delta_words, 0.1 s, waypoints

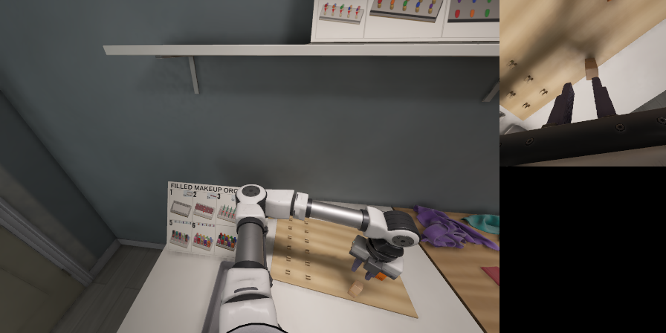R 351 569 242, 0 100 0, 77 1 -63, 27. Base. Camera 709, 0 57 82, 100 0 0

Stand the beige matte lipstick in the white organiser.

R right 8 down 23 near 14 cw 1 B500501500
